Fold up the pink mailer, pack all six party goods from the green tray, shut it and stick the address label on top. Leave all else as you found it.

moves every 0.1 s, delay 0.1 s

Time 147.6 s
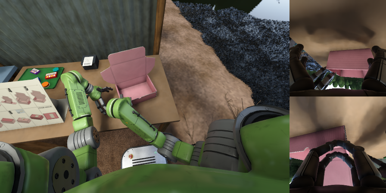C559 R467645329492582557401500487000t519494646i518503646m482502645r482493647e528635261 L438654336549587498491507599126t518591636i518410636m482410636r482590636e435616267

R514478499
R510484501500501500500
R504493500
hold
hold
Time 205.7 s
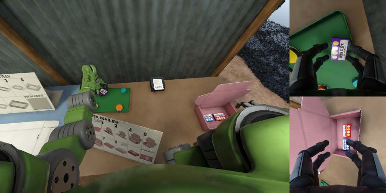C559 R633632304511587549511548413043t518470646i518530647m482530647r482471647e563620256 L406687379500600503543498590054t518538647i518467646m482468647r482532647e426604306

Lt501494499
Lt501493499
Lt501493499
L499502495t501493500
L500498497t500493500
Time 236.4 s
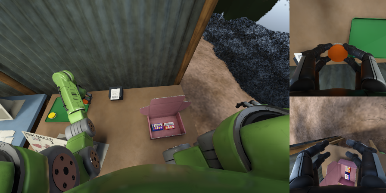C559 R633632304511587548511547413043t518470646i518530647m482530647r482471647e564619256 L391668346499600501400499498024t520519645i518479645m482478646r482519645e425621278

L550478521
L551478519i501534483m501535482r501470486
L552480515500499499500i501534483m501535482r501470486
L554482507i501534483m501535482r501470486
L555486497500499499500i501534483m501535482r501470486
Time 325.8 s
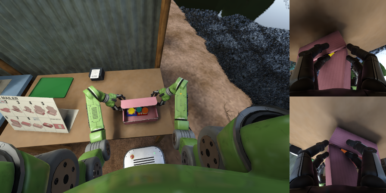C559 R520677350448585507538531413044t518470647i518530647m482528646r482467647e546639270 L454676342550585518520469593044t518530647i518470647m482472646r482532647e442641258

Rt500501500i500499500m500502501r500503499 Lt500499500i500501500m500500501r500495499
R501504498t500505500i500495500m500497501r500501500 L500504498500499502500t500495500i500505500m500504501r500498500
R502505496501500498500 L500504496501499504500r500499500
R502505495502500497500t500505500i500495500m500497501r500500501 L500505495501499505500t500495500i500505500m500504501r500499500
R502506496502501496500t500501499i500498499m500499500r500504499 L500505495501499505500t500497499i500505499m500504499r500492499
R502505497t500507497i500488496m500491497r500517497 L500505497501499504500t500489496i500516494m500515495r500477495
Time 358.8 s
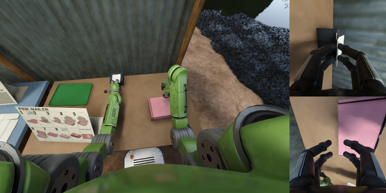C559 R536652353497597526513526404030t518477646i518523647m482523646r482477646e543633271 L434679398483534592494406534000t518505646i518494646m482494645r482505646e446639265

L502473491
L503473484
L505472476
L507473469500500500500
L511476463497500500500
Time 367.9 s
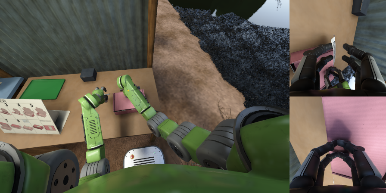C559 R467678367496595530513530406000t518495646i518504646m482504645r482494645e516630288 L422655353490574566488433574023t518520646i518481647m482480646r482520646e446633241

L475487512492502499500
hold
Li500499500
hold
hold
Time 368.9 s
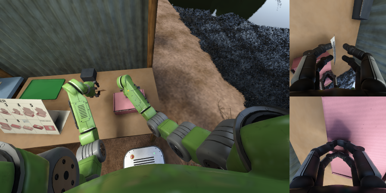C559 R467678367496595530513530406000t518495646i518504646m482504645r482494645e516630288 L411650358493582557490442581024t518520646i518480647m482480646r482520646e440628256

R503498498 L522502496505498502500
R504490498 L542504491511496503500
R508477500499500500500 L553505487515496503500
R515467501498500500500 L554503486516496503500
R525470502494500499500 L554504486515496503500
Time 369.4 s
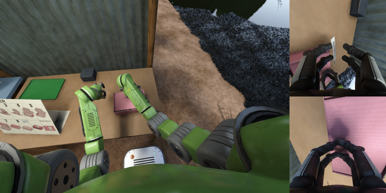C559 R468674366496596529513529405000t518496646i518505646m482504646r482494645e517630287 L424652355488574566488433573024t518520646i518480647m482480646r482520646e446632242

R533478503489500498500 L553505487515496502500
R537484505486500498500 L550506490514497502500
R536486506486499498500 L548506492512498502500
R524491503 L544506494508499501500
R510496501497500499500 L541506495505499500500
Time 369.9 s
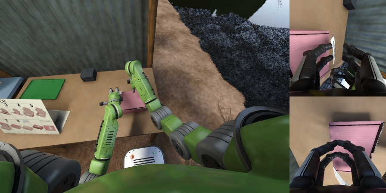C559 R484663367498599512514512402000t518496646i518505646m482504646r482494645e520625296 L450653350480555581487417554024t518520646i518480647m482480646r482520646e444636226

L538506497
L534506498
L521504499
R501499499
L502500499
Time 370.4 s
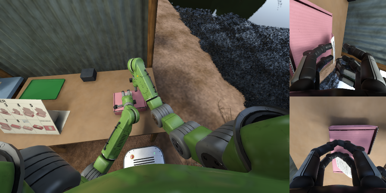C559 R486662368499600509514509401000t518496646i518505646m482504646r482494645e521624297 L467657349479551583487414550024t518520646i518480647m482480646r482520646e442637231

hold
hold
L500499499
hold
R501499500 L499498499
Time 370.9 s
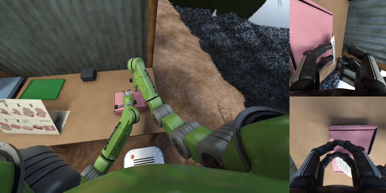C559 R486662368499600509514509401000t518496646i518505646m482504646r482494645e521624297 L467657348479552583487414550024t518520646i518480647m482480646r482520646e442637231

hold
hold
hold
hold
L501500499i500501500
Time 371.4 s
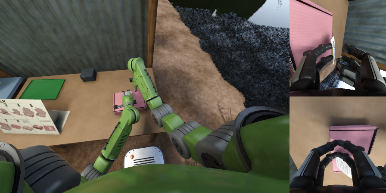C559 R486662368499600509514509401000t518496646i518505646m482504646r482494645e521624297 L467656348479552583487414550024t518520646i518480647m482480646r482520646e442637230

hold
L501502499500502501500
L503508498500505501500
R501500499500499500500 L503514497500506500500
L502517496500505500500
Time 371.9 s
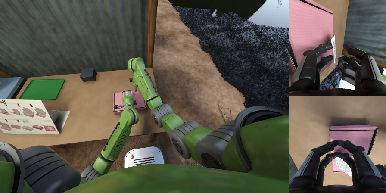C559 R486662368499600509514509401000t518496646i518505646m482504646r482494645e521624297 L468659348482552584490414550023t518520646i518481647m482480646r482520646e442637229

R493501499499500500500 L502516495500503500500i500499500
R478503498498500500500 L502516494
R466507497 L501516493
R459512495 L500516493
R463517493 L501513494
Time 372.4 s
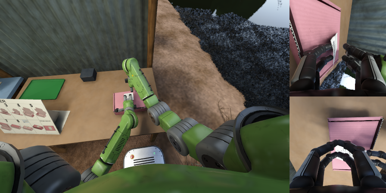C559 R476665367499600507515507401000t518496646i518505646m482504646r482494645e516621299 L468667346485552584491414551024t518520646i518480647m482480646r482520646e440638226

R474521492
R486523492
R496521493 L501499499
R500517495
R501514497
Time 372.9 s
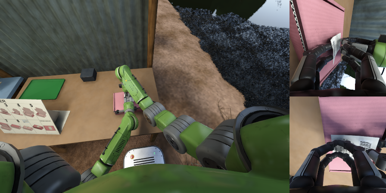C559 R467676364499600507515507401000t518496646i518505646m482504646r482494645e511621298 L469670345486552584491414551024t518520646i518480647m482480646r482520646e439638225

R501511499
R501507499500500500500
R501507499
Li500501500
hold
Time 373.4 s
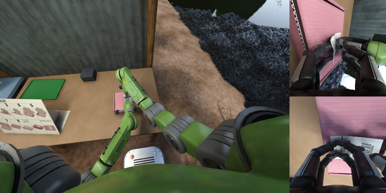C559 R466678365499600508515508401000t519496646i518505646m482504645r482494645e511622298 L468670345486552585491414551025t518520646i518479647m482480646r482520646e439638226

hold
Li500501500
hold
L500500501
hold
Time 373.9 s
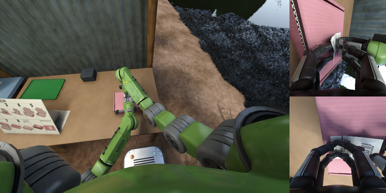C559 R466678365499600508515508401000t519496646i518505646m482504645r482494645e511622298 L468670345486552584491414551024t518520646i518480647m482480646r482520646e439638226

hold
Li500501499
hold
hold
R502508499 L501501500499500500500
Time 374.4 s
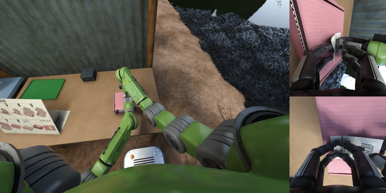C559 R466678365499600508515508401000t519496646i518505646m482504645r482494645e511622298 L468670346486552584491414551023t518520646i518481646m482480646r482520646e439638226

R502509499 L501501499496500499500i500499500
L500501498494500499500
L500501497491500499500
L500502496489500498500
L501502494488500498500
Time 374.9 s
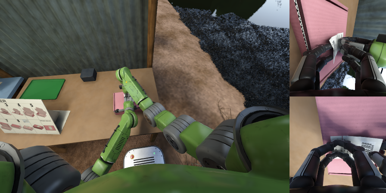C559 R466678365499600508515508401000t518496646i518505646m482504645r482494645e511622298 L469671345487560579490420559025t518520646i518479647m482480646r482520646e440638228

L501503493488500498500i500502498
L501503492487500498500
L500502491488499498500
L500501490489499498500
L500501492492499499500i500497499
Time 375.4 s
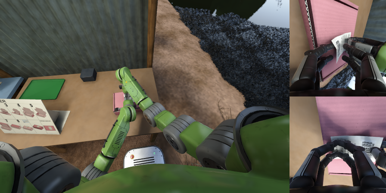C559 R466678365499600507515507401000t518496646i518505646m482504645r482494645e511622298 L469673342490574566488433573021t518520646i518483646m482480646r482520646e443637231

Li500498500
Li500499501
Li500499501
hold
hold
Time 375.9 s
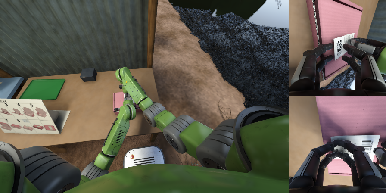C559 R466678365499600508515508401000t518496646i518505646m482504645r482494645e511622298 L469673341490578562487437577024t518520646i518480646m482480646r482520646e444636233

L500493498
L496486495
L481481493
R502508498 L464480493
R502503498 L454479496
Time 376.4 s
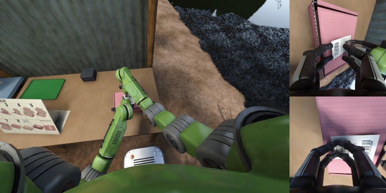C559 R466678365499600508515508401000t518496646i518505646m482504645r482494645e511622298 L464667339490578562487437577024t518520646i518480646m482480646r482520646e443635231

R502497497 L452481501499500500500
R502490498 L453483511499501500500
R502485497 L454485518498501500500
R504487486 L454485521498501501500
R505493476 L454485522498501501500
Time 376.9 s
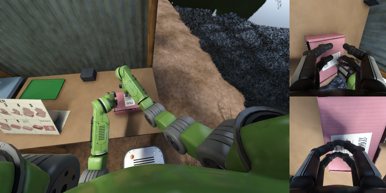C559 R467674363499600507515507401000t518496646i518505646m482504645r482494645e512622297 L440659343492579560488439578024t518520646i518480646m482480646r482520646e447633230

R503504481 L454486522498501500500
R501513492 L453486523498500500500
R501517499 L453487523498500501500
R500514500 L457487522498501501500
R501508500 L473491513
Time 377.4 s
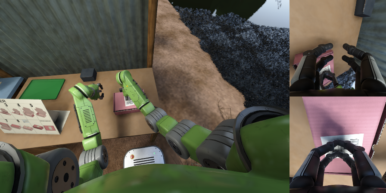C559 R468678358499600507515507401000t518496646i518505646m482504645r482494645e514626292 L415652356493581558489442581024t518520646i518480646m482480646r482520646e443631250

R501504498
R502494497
R502485495
R503483487499500500500 L501499500
R504491477498500500500 L501499499
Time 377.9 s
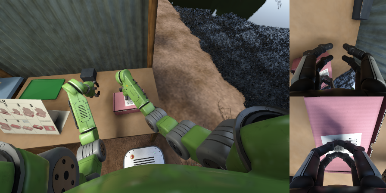C559 R468675357499600507515507401000t519496646i518505646m482504645r482494645e514626291 L411650358493582557490443581024t518520646i518480646m482480646r482520646e440629255

R504504480
R502513491
R501515498
R501513501
R501508500
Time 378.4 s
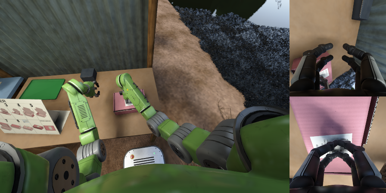C559 R468678351499600505515505401000t519496646i518505646m482504645r482494645e516629288 L411650358493582557490442581024t518520646i518480646m482480646r482520646e440629256

R502504499
R502494498
R503485496
R504483486498500500500
R505491475496500500500
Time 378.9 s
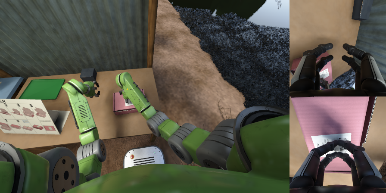C559 R469675350499600505515505401000t519496646i518505646m482504645r482494645e516629287 L411650358493582557490443581024t518520646i518480646m482480646r482520646e441629255

R504503480
R502512491
R501516498
R500514500
R500508500
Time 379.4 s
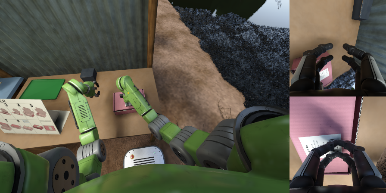C559 R470679344499600502515502401000t519496646i518505646m482504645r482494645e518631284 L411650358493582557490442581024t518520646i518480646m482480646r482520646e440629256

R501503499
R501494498
R501485498
R501484499
R501492499500500500500
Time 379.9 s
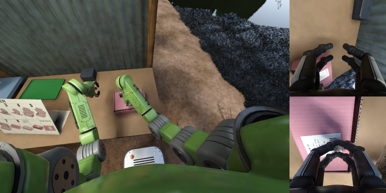C559 R469675344499600502515502401000t519496646i518505646m482504645r482494645e517631284 L411650358493582557490443581024t518520646i518480646m482480646r482520646e440629255

hold
hold
hold
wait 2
L502499499
hold
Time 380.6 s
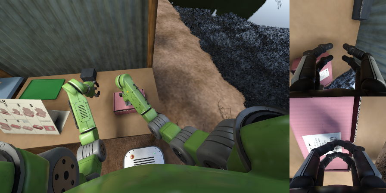C559 R470674344500600502515502401000t519496646i518505646m482504645r482494645e517630284 L411650358493582557490442581024t518520646i518480646m482480646r482520646e440629255

hold
hold
R512485501501500500500t500520488i500470480m500473482r500528482 Lt500506500i500494500m500494500r500506500
R524472504502500500500t500498498i500495495m500497496r500504496 Lt500512500i500488500m500488500r500512500
R539472508504501501500t500473501i500526501m500528502r500474502 Lt500516500i500484500m500484500r500516500
R550480511504501501500t500467501i500534501m500538501r500468502 Lt500517500i500482500m500482500r500518500
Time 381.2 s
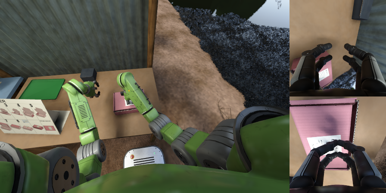C559 R474669345499600503515503401000t519494646i518505646m482505645r482494645e519630284 L411650358493582557490443581035t518526647i518475647m482475647r482525646e441629255

R556485513505501500500t500472501i500535502r500466502
R557486513505500500500t500484499
R557487513505500500500
R556486513505501500500e521496493 Le500501501
R556486513505501500500
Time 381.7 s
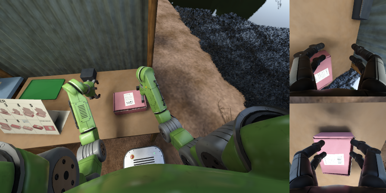C559 R500660351497599512514512402067t519458646i518541647m482542647r482458647e531631280 L411650358493582557490442581069t518543647i518457647m482457647r482542646e440629255

R556486513505501500500
R556487512505501499500
R555487512506501499500
R555486513506500500500
R552487512505500500500
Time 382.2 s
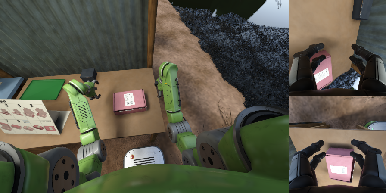C559 R529654358497598521513522403069t519457646i518542647m482543646r482457647e541630278 L411651358493582557490442581069t518543647i518457647m482457647r482543646e440630256

R533491507
R513497502
hold
hold
hold
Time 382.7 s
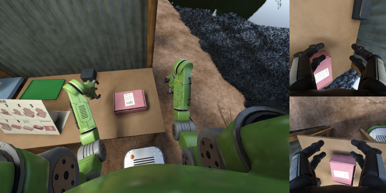C559 R543651362496597525513526404069t519457646i518542647m482543646r482457647e545630279 L411651358493582557490442581069t518543647i518457647m482457647r482543646e440630255

hold
hold
R499499499 L500499498
hold
hold
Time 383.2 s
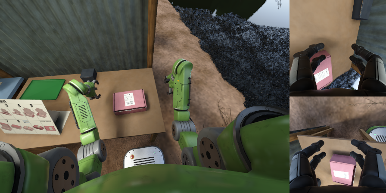C559 R543651362497597525513526404069t519457646i518542647m482543646r482457647e545630279 L411651358493582557490442581069t518543647i518457647m482457647r482543646e440630255

hold
hold
hold
hold
hold
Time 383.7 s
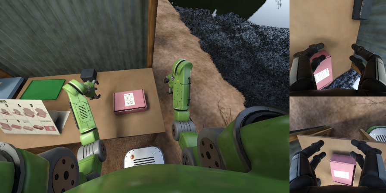C559 R543651362497597525513526404069t519457646i518542647m482543646r482457647e545629279 L411651358493582557490442581069t518543647i518457647m482457647r482543646e440630255

hold
hold
hold
hold
hold
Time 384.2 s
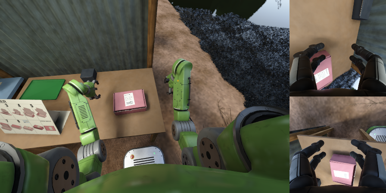C559 R543651362497597525513526404069t519457646i518542647m482543646r482457647e545629279 L411651358493582557490442581069t518543647i518457647m482457647r482543646e440630255

done
